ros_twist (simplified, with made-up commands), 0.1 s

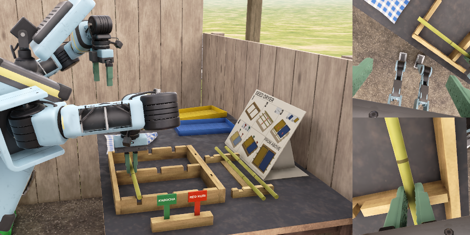R 405 -149 68, 1 -1 -100, -93 36 -1, 13. L 421 98 343, 0 0 -100, 0 -100 0, 110. Base. Camera -145 -1212 600, 55 79 -28, 82 -57 1

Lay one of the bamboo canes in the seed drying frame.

right_twist: {linear: {x: 0.010, y: 0.001, z: -0.059}, angular: {x: 0.00, y: 0.00, z: 0.09}}
right_gripper: {position: 0.000}
left_twist: {linear: {x: 0.000, y: 0.000, z: 0.000}, angular: {x: 0.00, y: 0.00, z: 0.00}}
left_gripper: {position: 0.110}
cmd_vel: {linear: {x: 0.000, y: 0.000}, angular: {z: 0.00}}
